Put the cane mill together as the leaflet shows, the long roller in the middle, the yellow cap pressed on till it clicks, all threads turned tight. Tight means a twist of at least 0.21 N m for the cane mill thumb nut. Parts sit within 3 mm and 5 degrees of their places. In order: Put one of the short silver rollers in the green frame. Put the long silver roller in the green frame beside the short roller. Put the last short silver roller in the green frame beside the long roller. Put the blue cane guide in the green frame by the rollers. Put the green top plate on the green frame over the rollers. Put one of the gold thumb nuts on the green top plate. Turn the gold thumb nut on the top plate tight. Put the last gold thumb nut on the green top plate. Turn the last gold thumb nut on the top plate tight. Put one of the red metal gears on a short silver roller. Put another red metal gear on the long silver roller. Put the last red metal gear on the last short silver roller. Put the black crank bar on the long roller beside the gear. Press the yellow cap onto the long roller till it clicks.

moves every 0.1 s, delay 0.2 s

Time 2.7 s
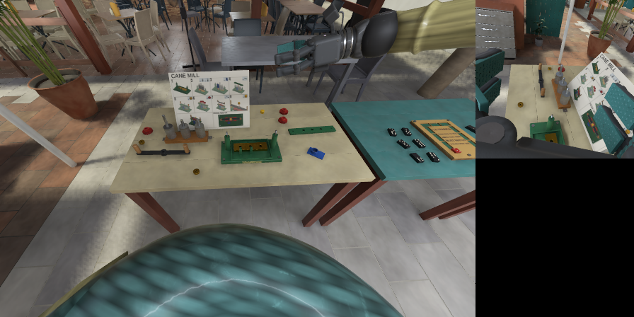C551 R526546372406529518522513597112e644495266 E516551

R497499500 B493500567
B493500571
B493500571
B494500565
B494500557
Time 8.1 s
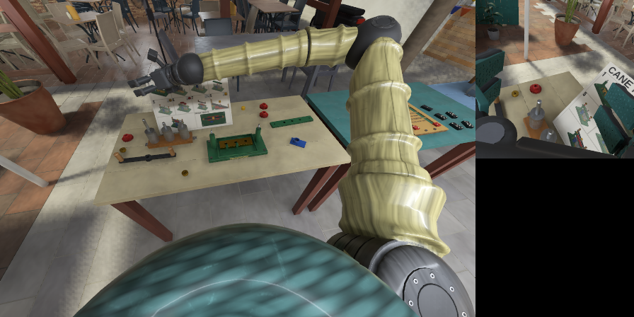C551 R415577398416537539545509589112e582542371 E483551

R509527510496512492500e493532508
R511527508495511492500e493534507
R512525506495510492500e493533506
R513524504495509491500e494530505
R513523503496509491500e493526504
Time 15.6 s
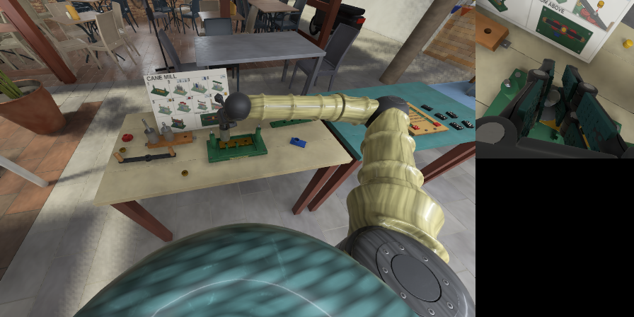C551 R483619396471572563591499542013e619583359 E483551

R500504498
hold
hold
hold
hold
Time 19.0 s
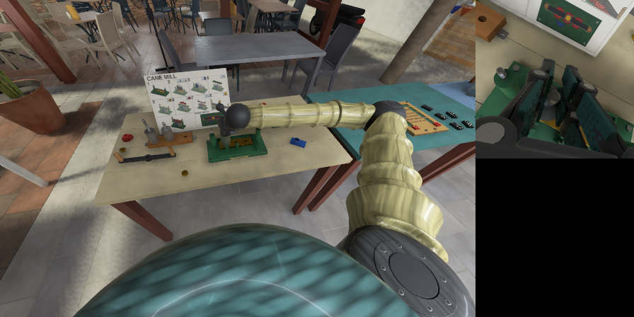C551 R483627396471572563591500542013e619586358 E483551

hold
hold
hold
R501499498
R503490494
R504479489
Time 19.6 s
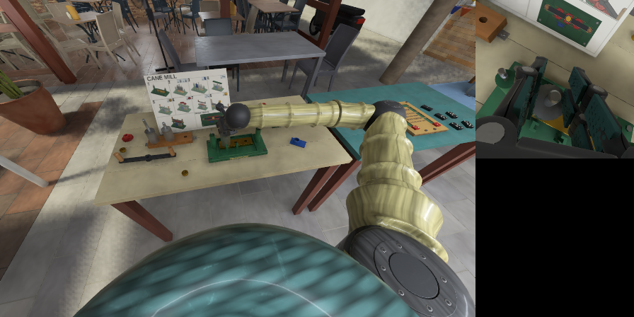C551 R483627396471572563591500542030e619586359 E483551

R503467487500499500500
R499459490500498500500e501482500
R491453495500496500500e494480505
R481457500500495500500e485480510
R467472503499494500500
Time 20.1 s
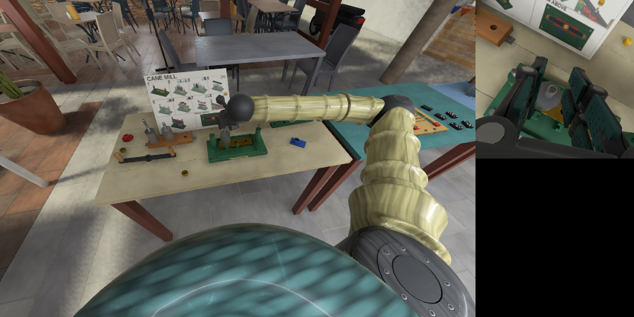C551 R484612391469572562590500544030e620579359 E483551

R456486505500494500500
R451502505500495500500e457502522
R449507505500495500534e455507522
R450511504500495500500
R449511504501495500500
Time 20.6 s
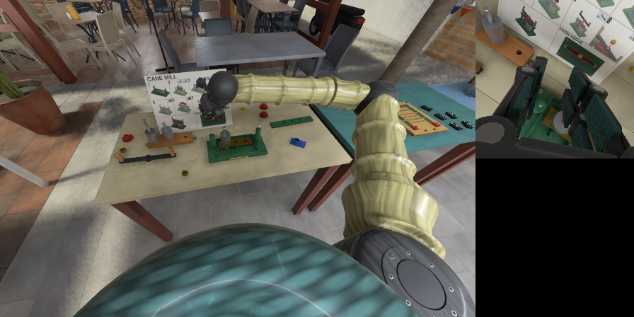C551 R463602393463573558585500553030e601575369 E483551

R449510504501495501500
R450511504501495501500e457507512
R450511504500495501500e457509510
R449510505500495501500e457509508
R449509505501495501500e456506507
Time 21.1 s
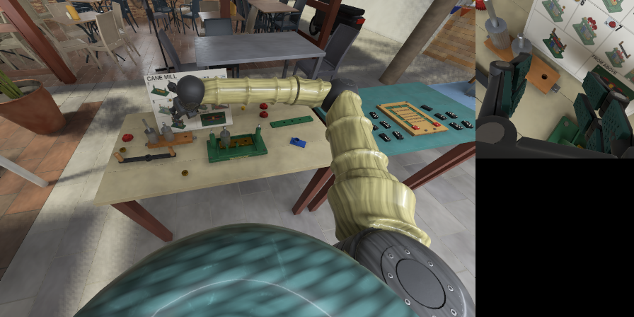C551 R436606395458572555579500561064e576575376 E483551

R449513503501494500500e456509505
R450513504500495500500
R451509505500495501500
R454512503501495501500
R460513503501496501500
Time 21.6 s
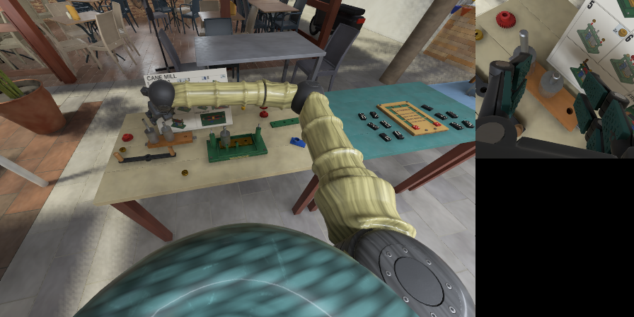C551 R408613398453573550574500568064e552580379 E483551

R472513503501497501500
R482510502
R492505501500499501500
R498502500500499500500
hold
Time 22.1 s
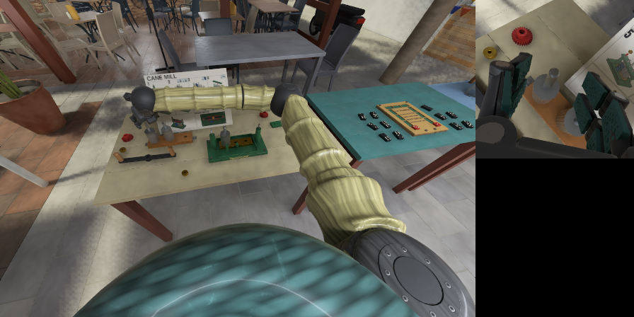C551 R392619399450572548570500572064e540582378 E483551

hold
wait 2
R501501500
hold
R501500500
hold
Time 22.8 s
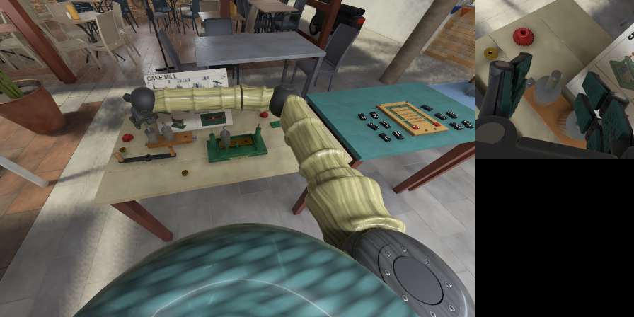C551 R392620399450572548569500572064e541582378 E483551

hold
R495507504500500500468e495509499
R491515508e491513498
R488520510
R489519509
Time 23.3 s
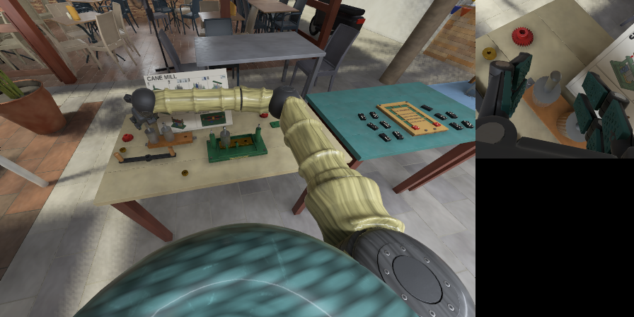C551 R391623401450572548569500572053e539586378 E483551

R493518506
R496513504
R498507501
hold
hold
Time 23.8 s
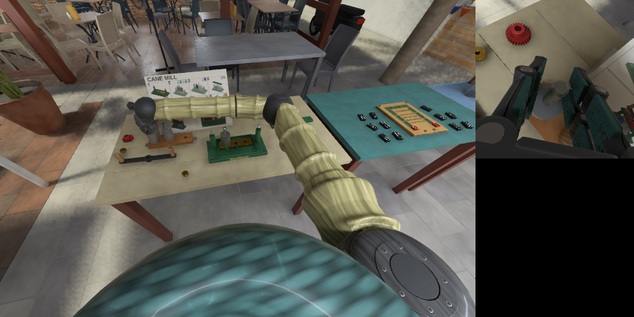C551 R387632404450572548569500572032e536590377 E483551

R500500500500500500468
hold
hold
hold
hold
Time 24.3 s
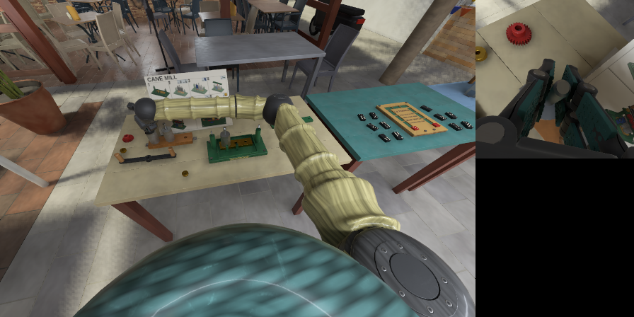C551 R387632404450572548569500572013e536590377 E483551

hold
R500491500
R500481500
R502464499501502501500
R505450497501504501500
R508444497500506500500e499473502
R510445498500508500500
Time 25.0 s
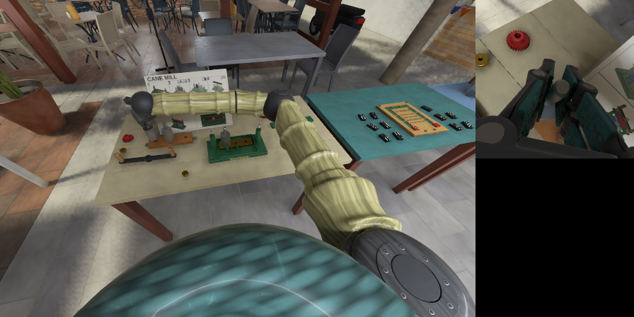C551 R388620404451572549571500570013e536583378 E483551

R517450496500510500500
R527454492500510500500
R538470487500510500500
R546486486500510501500e531494502
R550499485500509501500e537504502
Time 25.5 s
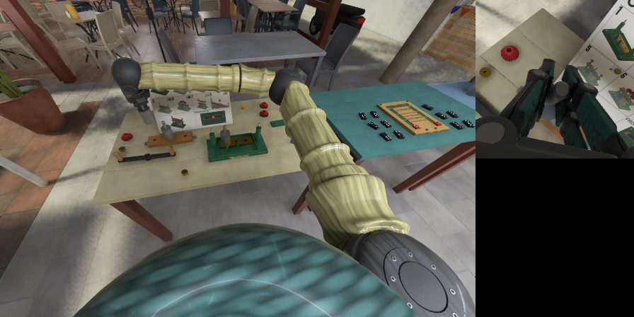C551 R400595401460572557582500557013e542567379 E483551

R551504484500509500500e538503500
R550507483500509499500
R550506483500508499500
R551504483500508500500
R551506482499509500500e537506497
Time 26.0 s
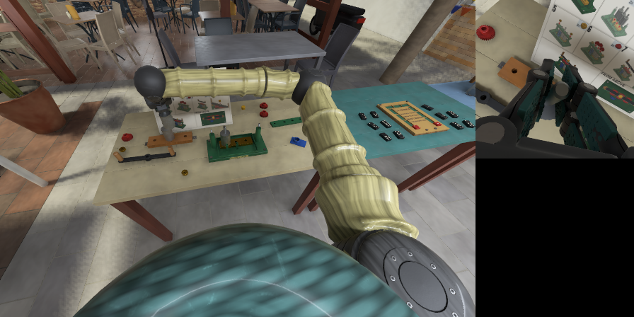C551 R429599392470571563590500543013e561570378 E483551

R551506483499509500500
R549506484500508500500
R550508483500508500500
R551506483500509500500
R551506483500509499500e535505491
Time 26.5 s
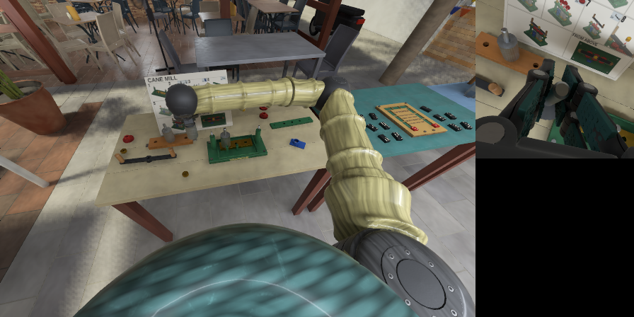C551 R453605384478571566595501530013e582575375 E483551

R550506482500509499500
R549506483499508500500
R550505483499508500500
R551506482500509500500
R550506484500509500500
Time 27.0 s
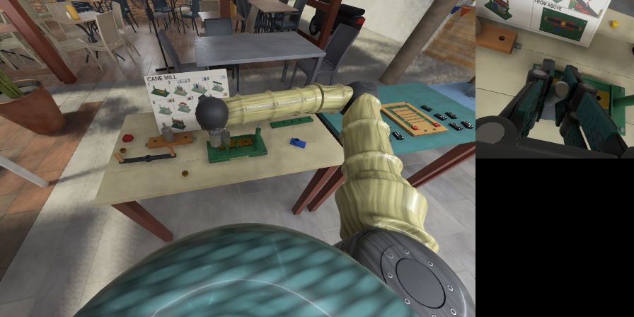C551 R483609374490572569599501514013e602576368 E483551

R549506493500510500500
R546506505500512499500
R529504525499512499500
R509501542499512500500e503507499
R496499550500510500500e490507506
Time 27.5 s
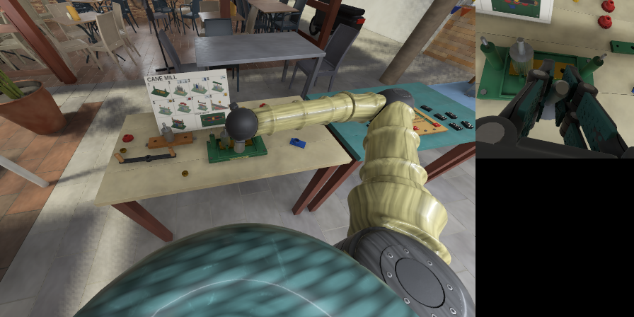C551 R503613376502572570600500497013e619576359 E483551

R491499547501508500500e484504509
R488507535501506500500
R486516520500503500500
R488520508500501500500
R492516501
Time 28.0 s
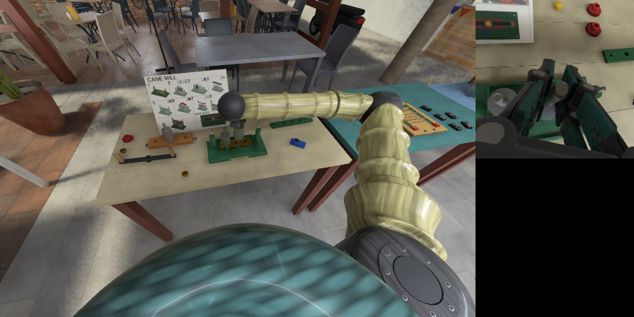C551 R499618397512572568599500483013e612581363 E483551

R496508498
hold
hold
hold
hold
hold
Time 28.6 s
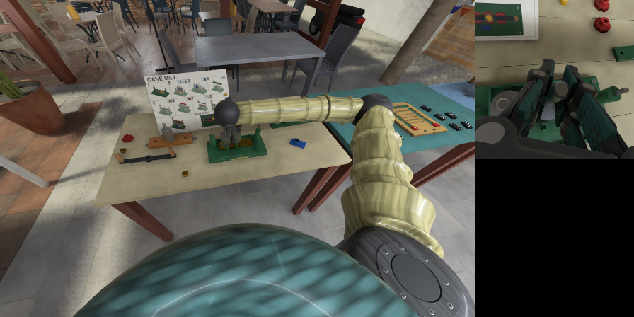C551 R497623398511572568599500483013e610583364 E483551

hold
R499496498
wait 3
R499498498
R500501498
R500502498
R500502498
R499502498
R499502498
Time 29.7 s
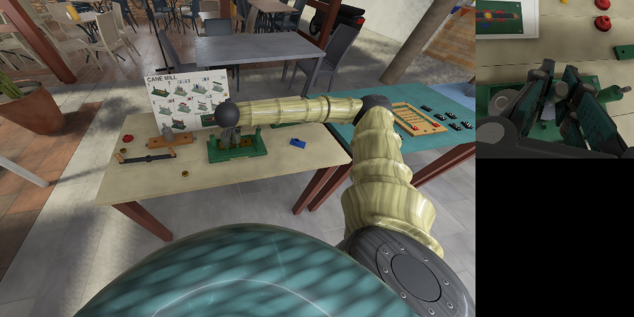C551 R497625398512572568599500483013e610584364 E483551

R500502499
R500502499
R500503498
R499503498
R499501498
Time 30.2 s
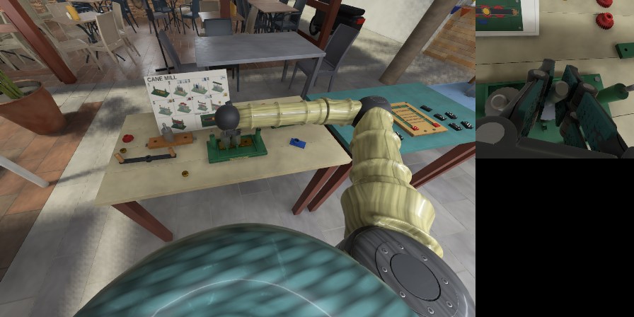C551 R497628398511572569599501483013e610585364 E483551

R499501498
hold
hold
R499499498
R500499499500500500517
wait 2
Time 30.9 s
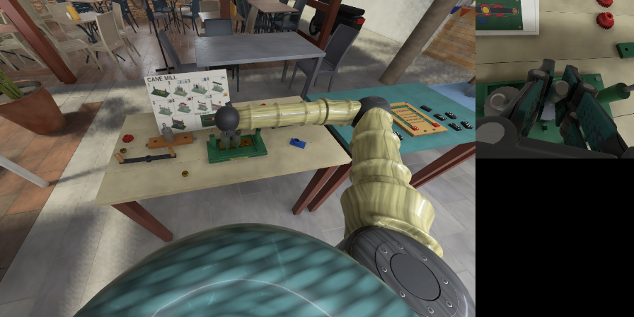C551 R497628398512572569599500483014e610585364 E483551

hold
R499499499
R498491493
R497481486
R494472478500499500500e493491504
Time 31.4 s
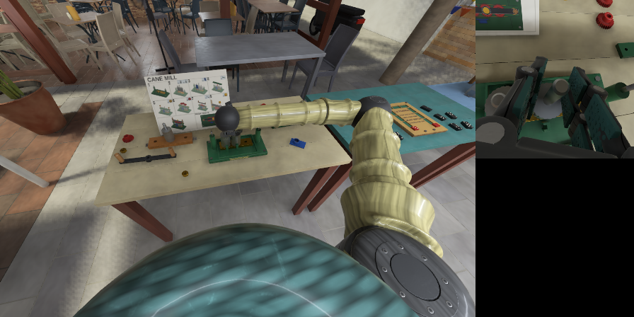C551 R497627397512572569599500483030e610584364 E483551

R490470473500497500500e490489505
R478475473500493500500e483471509
R465483479500488500500
R455491494499486499500e472469512
R450496508499486499500e467476512
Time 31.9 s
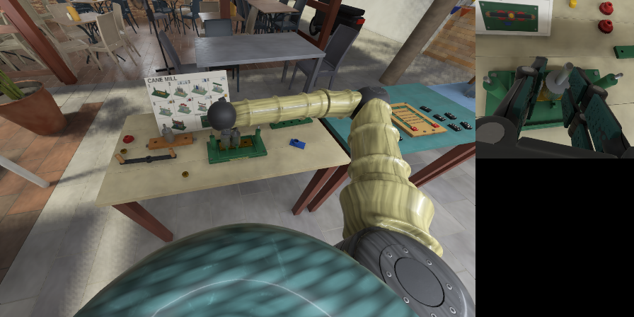C551 R488615385504571570600501494030e603575368 E483551

R449497516500487500500
R448498516500486500534
R448497516500485500500
R447497516500485501500
R447497517500486501500e470502507
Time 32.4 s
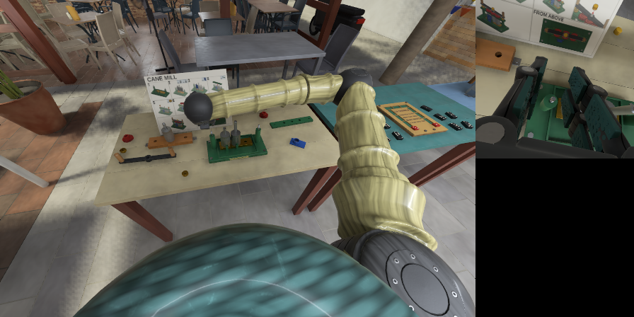C551 R460612391487572568598499519042e585567374 E483551

R448498516500486501500e471504507
R448498516500485501500e472504506
R447496516501485501500e470501505
R448500515500485500500e469503504
R449501516500485501500e469503503
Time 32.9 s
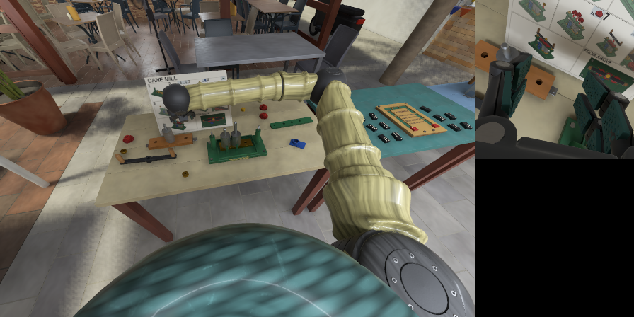C551 R432612400470572562590500544064e568568378 E483551

R454510514500486501500e474509503
R462519511501486501500e480516502
R473521508501489501500
R485520504500492501500
R493509502
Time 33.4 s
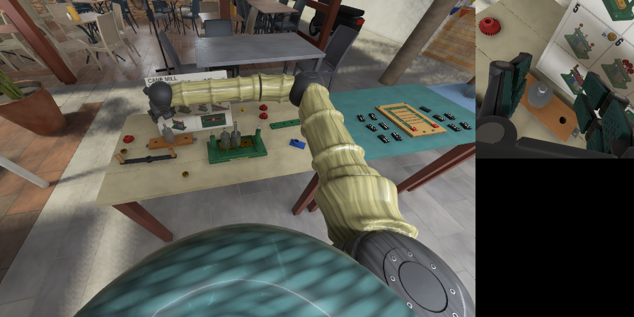C551 R410618406456573553577500564064e555572379 E483551

hold
hold
hold
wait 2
R500500501
hold
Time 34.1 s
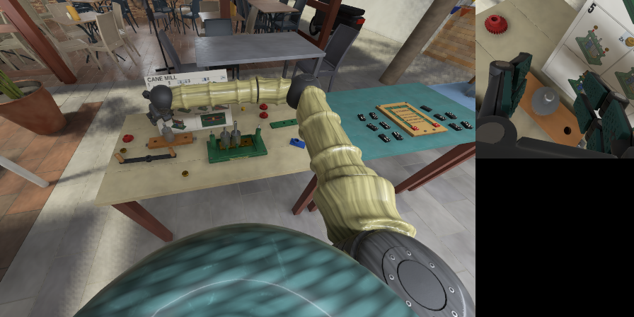C551 R408620407453572551574500567064e554574379 E483551

hold
hold
R500508500500500500468
R499517501
R498521502
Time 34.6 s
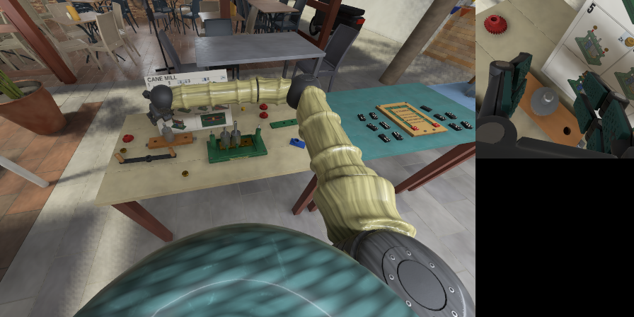C551 R408621407453572551574500567060e554574379 E483551

R498520502501500500500
R498517502
R498513501
R499507500
R500502500
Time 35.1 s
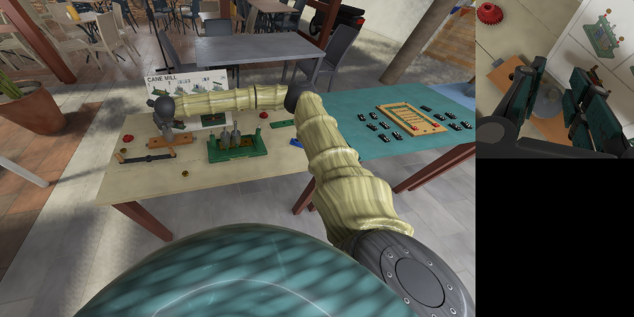C551 R407631408454572552574500567032e553579379 E483551

hold
R500500500500500499468
hold
R499500500500500500500
hold
hold
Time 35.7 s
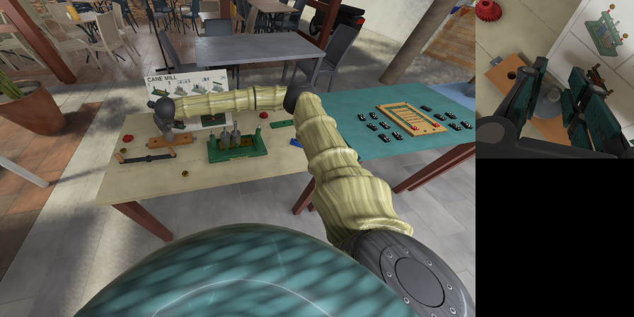C551 R407632408454572552574499567013e553579379 E483551

hold
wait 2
R500491499
R502481499e504494500
R514471498e515487500
R529466496e529484499
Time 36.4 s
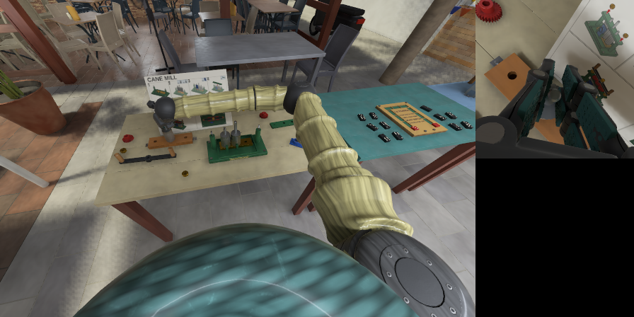C551 R407631408454572552574499567013e554579378 E483551

R540466496
R544466497500499500500
R546471496
R546470496
R546470495
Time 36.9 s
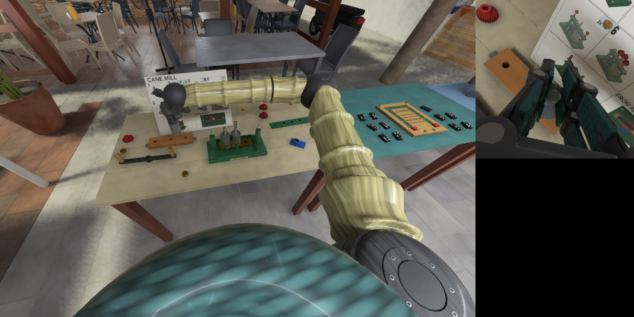C551 R425616406453572551574500568013e574570377 E483551

R546469496500499500500e545490487
R546470496e545492485
R546471496e544489483
R546470496e543488481
R546469496e543488479
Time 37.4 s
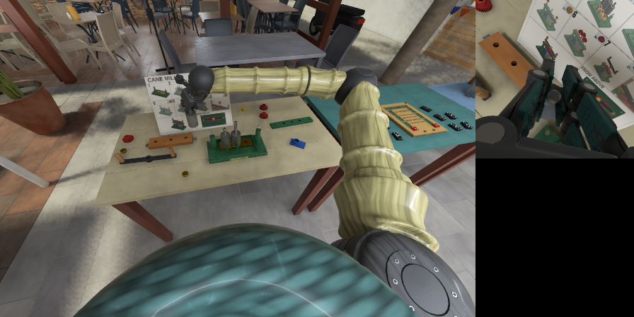C551 R449602405453572551573500568013e598564369 E483551

R546469495500499500500e542489477
R546469495e543490475
R546469496
R546470496
R546471496
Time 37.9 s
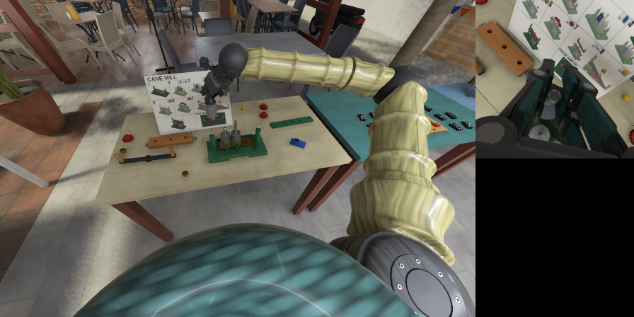C551 R474587402452572550572500569013e621559356 E483551

R547475495500499500500
R548486495
R547501496501499500500e539514466
R538521497
R527538498500499500500
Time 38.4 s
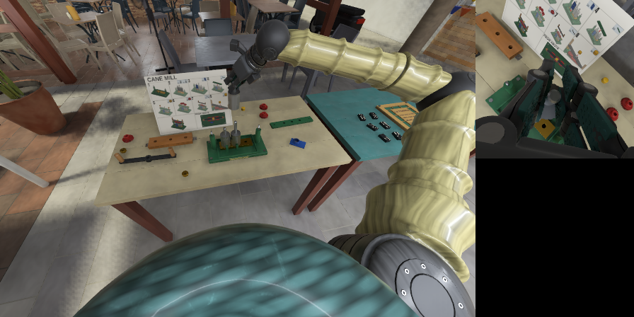C551 R499577401452572550572500570013e642560340 E483551

R515546498
R510548498
R507549497
R506548497e507518493
R500542498
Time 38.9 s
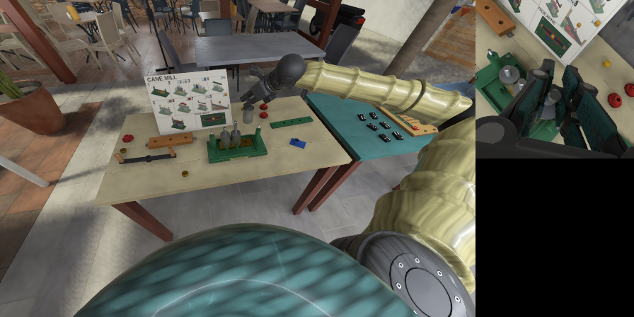C551 R510600400451572550571500571013e651569330 E483551

R493535499
R490525499
R492517498
R497507498
R500500498500499500500
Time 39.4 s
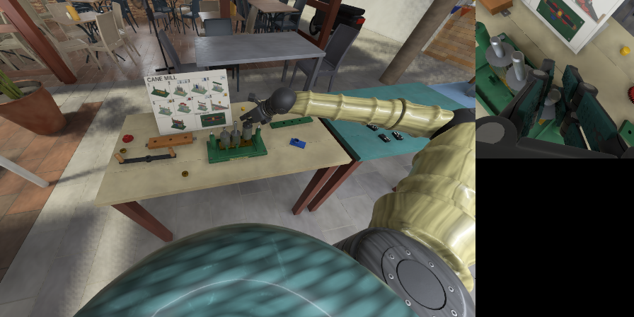C551 R509622400451572549571500571013e650576332 E483551

hold
hold
hold
hold
R499496499
R499495498
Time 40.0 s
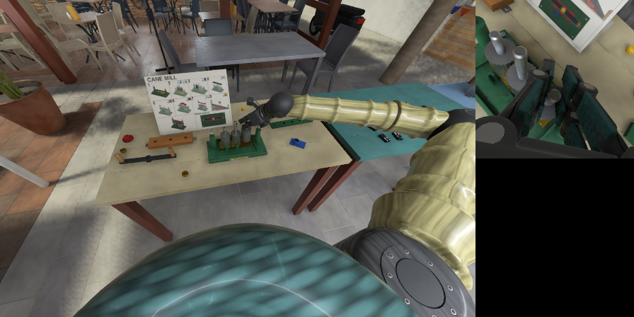C551 R508623400451572549570500571013e650576332 E483551

R499496498
hold
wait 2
R500498499
R500500499
R500502498
